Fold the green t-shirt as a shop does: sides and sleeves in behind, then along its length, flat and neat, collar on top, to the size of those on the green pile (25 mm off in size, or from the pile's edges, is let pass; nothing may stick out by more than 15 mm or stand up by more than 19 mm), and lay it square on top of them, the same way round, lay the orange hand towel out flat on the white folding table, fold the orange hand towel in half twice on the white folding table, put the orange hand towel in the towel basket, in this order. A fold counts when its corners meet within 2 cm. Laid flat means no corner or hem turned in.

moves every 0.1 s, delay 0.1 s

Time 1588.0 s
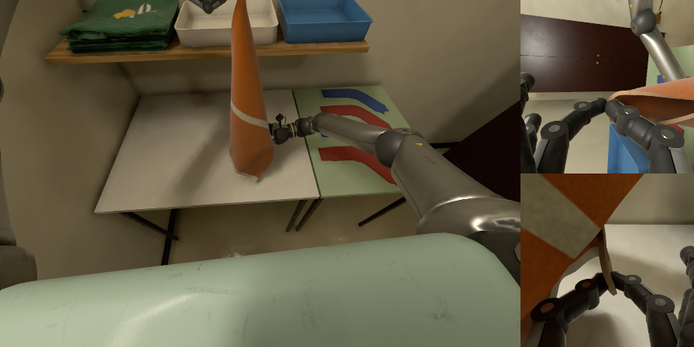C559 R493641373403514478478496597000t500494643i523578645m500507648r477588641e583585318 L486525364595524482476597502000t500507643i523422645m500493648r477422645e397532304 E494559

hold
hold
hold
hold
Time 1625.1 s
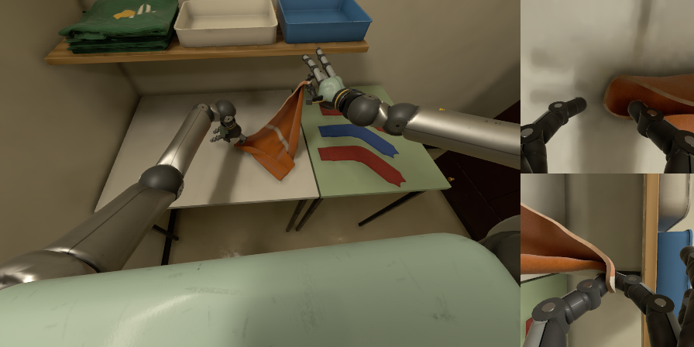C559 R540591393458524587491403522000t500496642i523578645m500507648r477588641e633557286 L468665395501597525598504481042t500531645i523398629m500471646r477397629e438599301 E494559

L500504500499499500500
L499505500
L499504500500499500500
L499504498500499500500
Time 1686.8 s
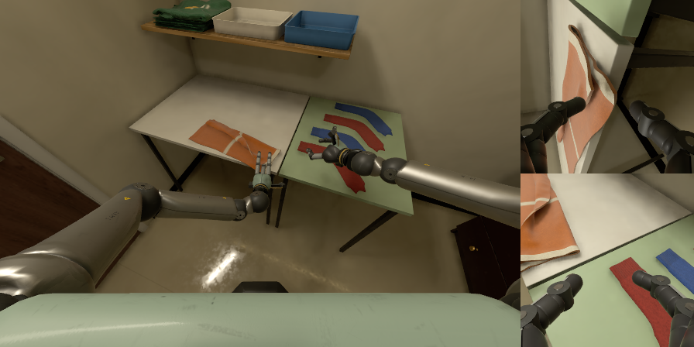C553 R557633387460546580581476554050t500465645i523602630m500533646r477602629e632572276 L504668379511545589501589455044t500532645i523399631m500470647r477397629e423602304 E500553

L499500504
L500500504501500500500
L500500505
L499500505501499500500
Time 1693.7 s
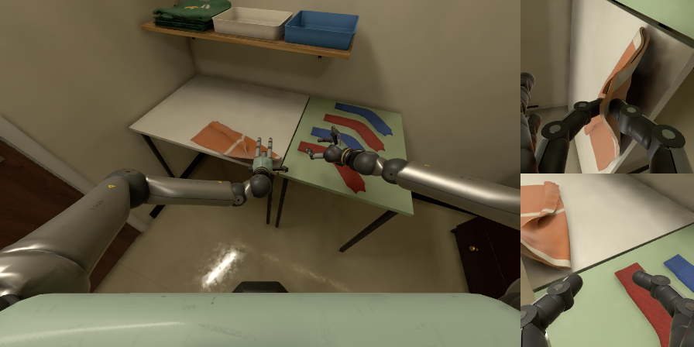C553 R557634388452542577578480559050t500465645i523602630m500533646r477602629e632573276 L504642383509541591501591459000t500510646i523422645m500494648r477422645e417592308 E500553

R499499500501498502500 L501470504502499500500
R498499501501497502500 L501470505
R498500501500497502500 L501469506501499500500e498495502
R498500500500498503500 L501470506501499500500
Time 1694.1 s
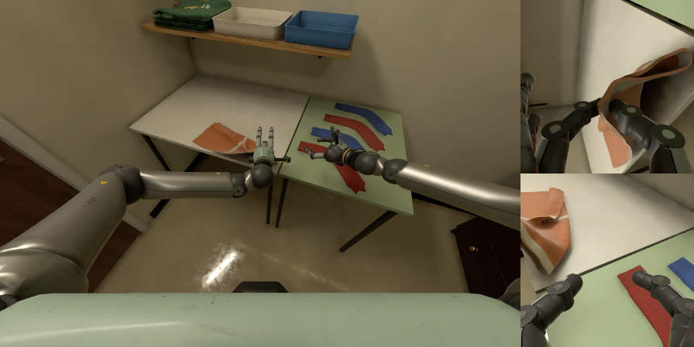C553 R556634389449540576577482562050t500465645i523602630m500533646r477602629e632573276 L505631385508539592501592460000t500510646i523422645m500494648r477422645e416590309 E500553

R499500500501498503500 L501468507
R499500500501497502500 L501470506501499500500
R499499501500497502500 L501469506502499500500
R499499501500497502500 L502468506
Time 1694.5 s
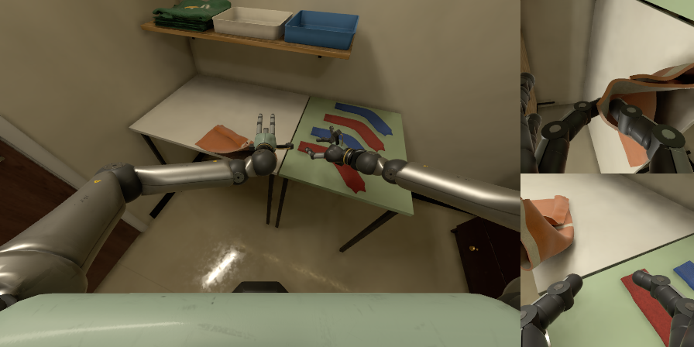C553 R556634389444538574575485564050t500465645i523602630m500533646r477602629e631574276 L506618388507538592502592461000t500510646i523422645m500494648r477422645e416589309 E500553

R498500501501498502500 L501469505501500500500
R499500500501498502500 L501470504502499500500
R499500500500497502500 L501469505
R499500500500498502500 L502469505502499500500
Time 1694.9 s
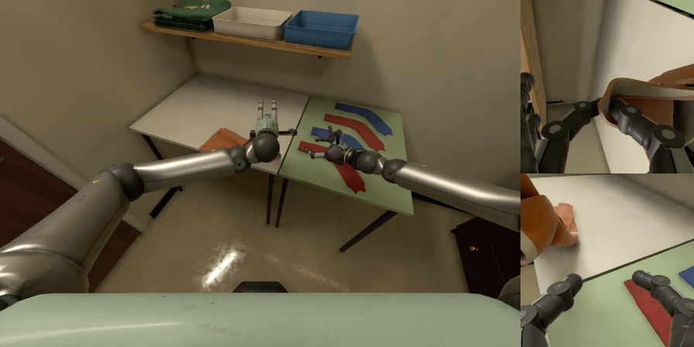C553 R556634390440535572573487567050t500465645i523602630m500533646r477602629e631575277 L506605391506536593502593463000t500510646i523422645m500494648r477422645e417588310 E500553

R499500501501498502500 L501471505
R498500500501497502500 L501471505502500500500
R498499500500498502500 L501473505
R498499501500498502500 L501473504501499500500
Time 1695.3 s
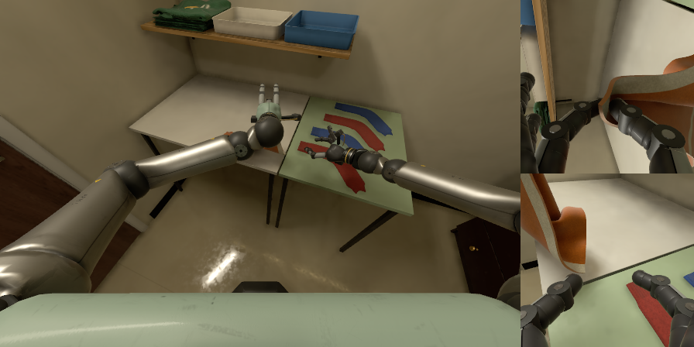C553 R555635390436533570571489570050t500465645i523602630m500533646r477602629e630576278 L507593393505534594502594465000t500510646i523422645m500494648r477422645e420588311 E500553

R499499501501498502500 L501474504501499500500
R499499500501498502500 L501475504502499500500
R499500500500498502500 L501476504
R499500500500498502500 L500476504502499500500
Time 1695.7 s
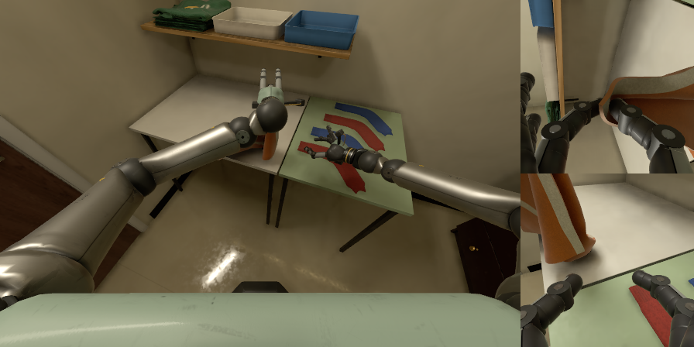C553 R555635391433530568569491572050t500465645i523602630m500533646r477602629e629577278 L508582396504533594502594467000t500510646i523422645m500494648r477422645e424587312 E500553

L500478504
R498499500500499501500 L501478504
R498499500500498502500 L501478503501500500500
R499500500501498502500 L501480502
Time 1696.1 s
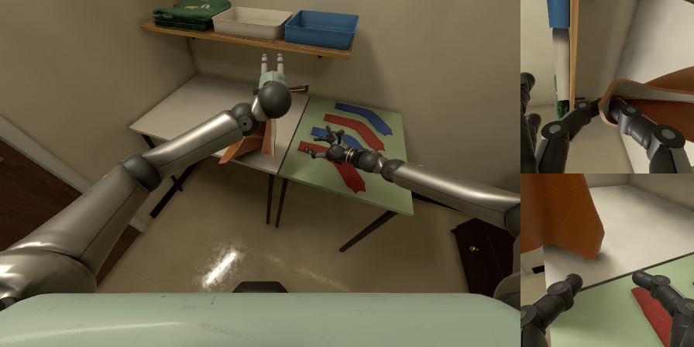C553 R555635391431529566567493574050t500465645i523602630m500533646r477602629e628578279 L509571398503532595502595468000t500510646i523422645m500494648r477422645e428585314 E500553

L500487501501500500500
hold
L498498499
R499498499
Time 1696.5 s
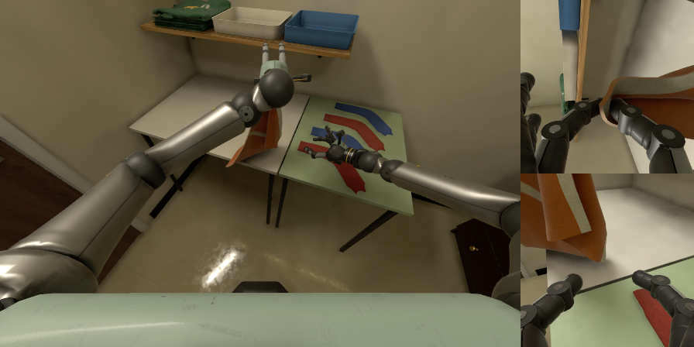C553 R555636392429527565566493575050t500465645i523602630m500533646r477602629e628578279 L509567399503531595502595469000t500510646i523422645m500494648r477422645e429584315 E500553

hold
hold
hold
R499498499
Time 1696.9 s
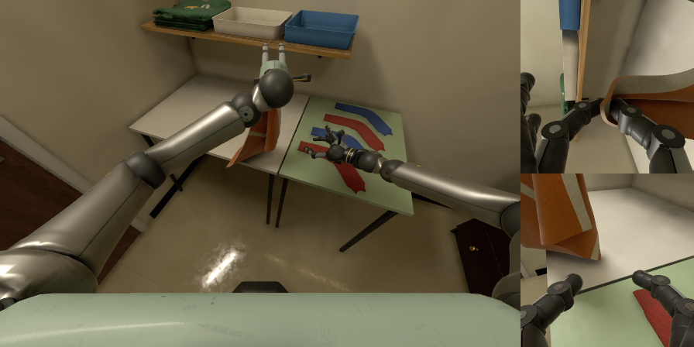C553 R555636392429527565566493574050t500465645i523602630m500533646r477602629e628578279 L509567399503531595502595469000t500510646i523422645m500494648r477422645e429584315 E500553

hold
hold
hold
hold
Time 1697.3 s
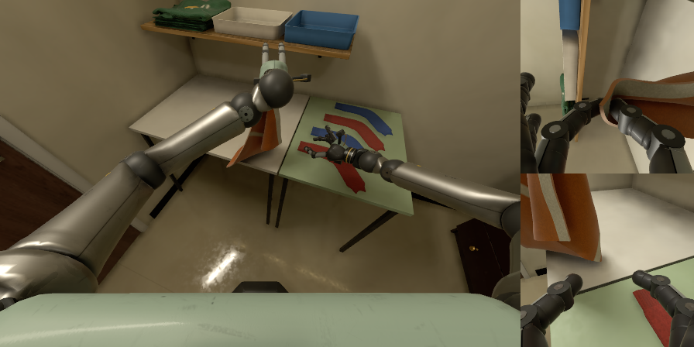C553 R555635392429527565566493574050t500465645i523602630m500533646r477602629e628578279 L509567399503531595502595469000t500510646i523422645m500494648r477422645e429584315 E500553

hold
hold
hold
hold
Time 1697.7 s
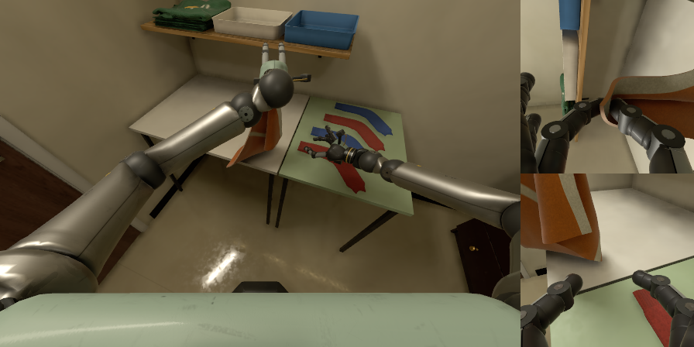C553 R555635392429527565566493574050t500465645i523602630m500533646r477602629e628578279 L509567399503531595502595469000t500510646i523422645m500494648r477422645e429584315 E500553

hold
hold
hold
hold
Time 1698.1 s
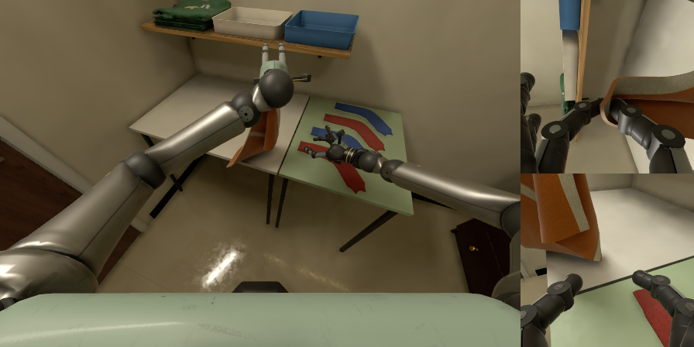C553 R555635392429527565566493574050t500465645i523602630m500533646r477602629e628578279 L509567399503531595502595469000t500510646i523422645m500494648r477422645e429584315 E500553

hold
hold
hold
hold
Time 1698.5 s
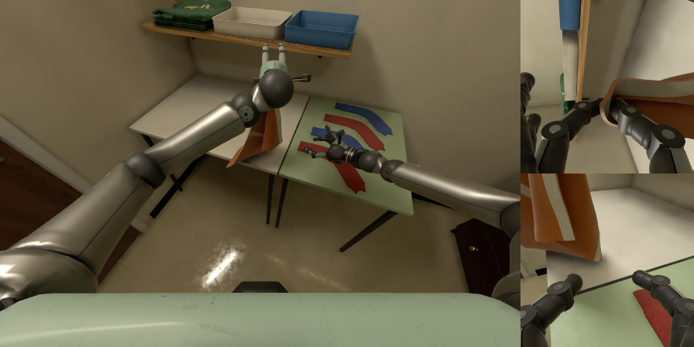C553 R555635392429527565566493574050t500465645i523602630m500533646r477602629e628578279 L509567399503531595502595469000t500510646i523422645m500494648r477422645e429584315 E500553

hold
hold
hold
hold
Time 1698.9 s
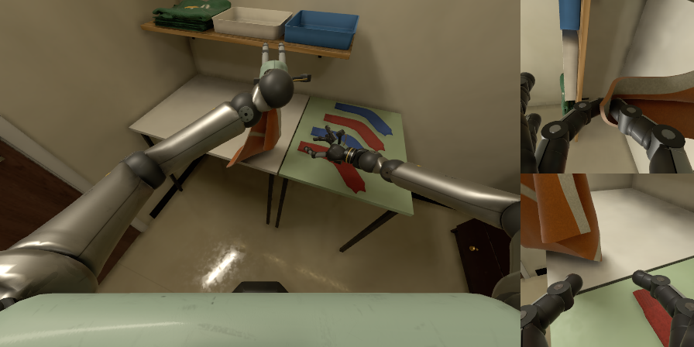C553 R555635392429527565566493574050t500465645i523602630m500533646r477602629e628578279 L509567399503531595502595469000t500510646i523422645m500494648r477422645e429584315 E500553

hold
hold
hold
hold
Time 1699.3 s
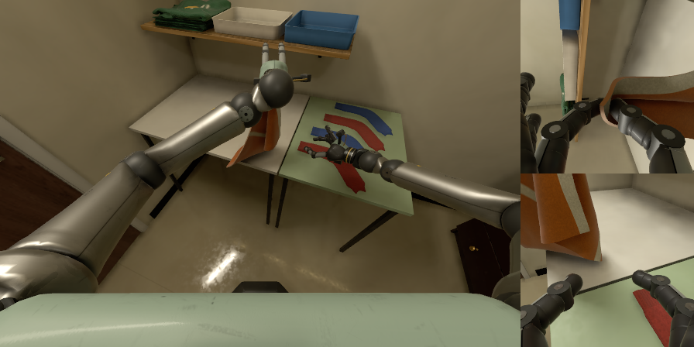C553 R555635392429527565566493574050t500465645i523602630m500533646r477602629e628578279 L509567399503531595502595469000t500510646i523422645m500494648r477422645e429584315 E500553

hold
hold
hold
hold
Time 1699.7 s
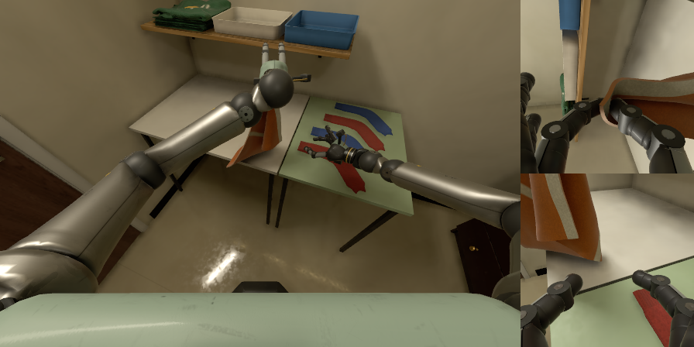C553 R555635392429527565566493574050t500465645i523602630m500533646r477602629e628578279 L509567399503531595502595469000t500510646i523422645m500494648r477422645e429584315 E500553

hold
hold
hold
hold
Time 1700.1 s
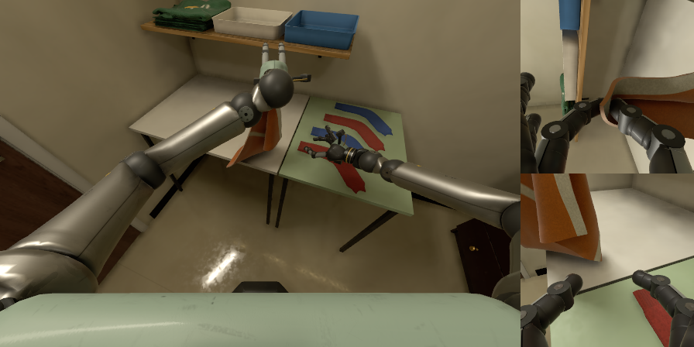C553 R555635392429527565566493574050t500465645i523602630m500533646r477602629e628578279 L509567399503531595502595469000t500510646i523422645m500494648r477422645e429584315 E500553

hold
hold
hold
hold
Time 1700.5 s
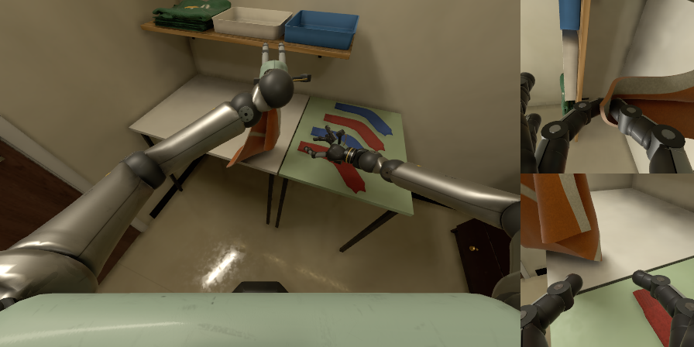C553 R555635392429527565566493574050t500465645i523602630m500533646r477602629e628578279 L509567399503531595502595469000t500510646i523422645m500494648r477422645e429584315 E500553

hold
hold
hold
hold
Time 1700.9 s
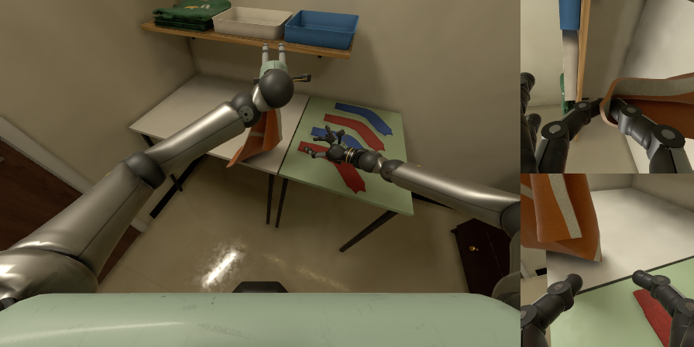C553 R555635392429527565566493574050t500465645i523602630m500533646r477602629e628578279 L509567399503531595502595469000t500510646i523422645m500494648r477422645e429584315 E500553

hold
hold
hold
hold
hold
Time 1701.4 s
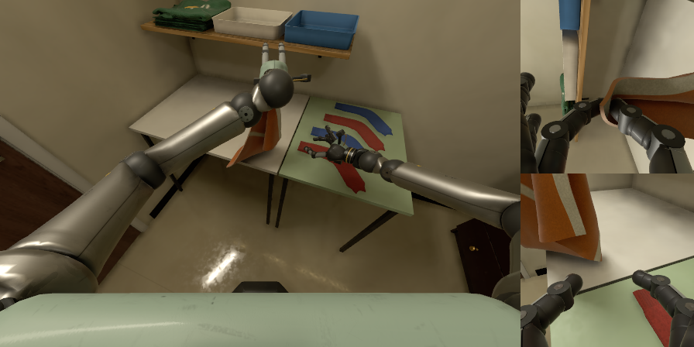C553 R555635392429527565566493574050t500465645i523602630m500533646r477602629e628578279 L509567399503531595502595469000t500510646i523422645m500494648r477422645e429584315 E500553

hold
hold
hold
hold
hold
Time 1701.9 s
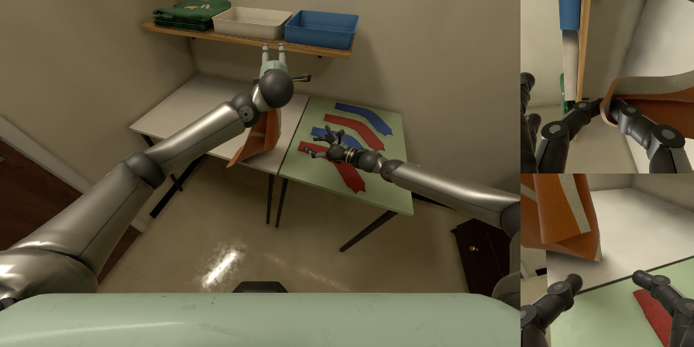C553 R555635392429527565566493574050t500465645i523602630m500533646r477602629e628578279 L509567399503531595502595469000t500510646i523422645m500494648r477422645e429584315 E500553

hold
hold
hold
hold
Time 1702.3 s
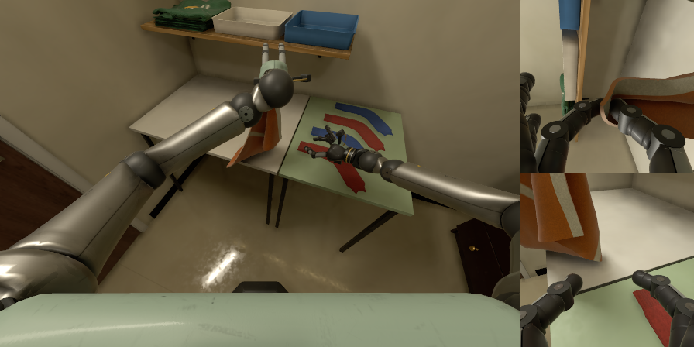C553 R555635392429527565566493574050t500465645i523602630m500533646r477602629e628578279 L509567399503531595502595469000t500510646i523422645m500494648r477422645e429584315 E500553

hold
hold
hold
hold
hold
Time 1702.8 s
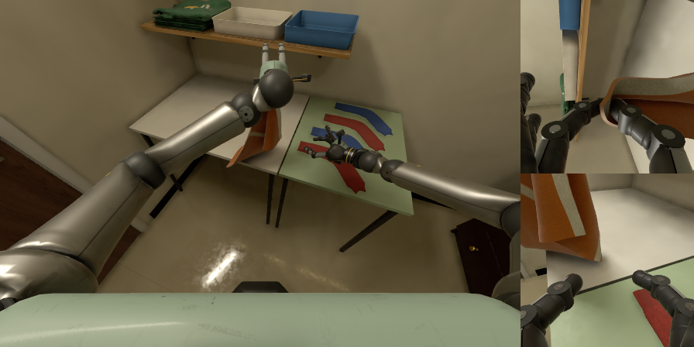C553 R555635392429527565566493574050t500465645i523602630m500533646r477602629e628578279 L509567399503531595502595469000t500510646i523422645m500494648r477422645e429584315 E500553

hold
hold
hold
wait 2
Le498494502
